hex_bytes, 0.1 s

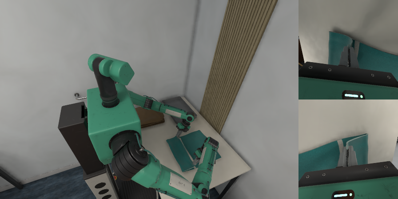R 310 1025 548, -41 90 -15, -84 -44 -31, 4. L 225 1021 798, -41 90 -17, 84 44 32, 3. Base. Camera 1080, -2 62 79, 100 2 0

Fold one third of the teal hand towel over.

80479681B7C5807804FFF7F986881F82B8037FBFFF800800800
